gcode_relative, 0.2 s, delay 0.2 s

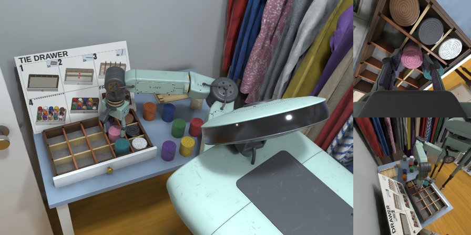R 674 29 76, 0 0 -100, -91 -41 0, 52. Base. Camera -74 469 1056, 49 -50 -72, -61 -78 12

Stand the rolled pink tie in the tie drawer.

G91 G1 X0.1 Y0.1 Z-0.3 A0.0 B0.0 C0.0 S67.2
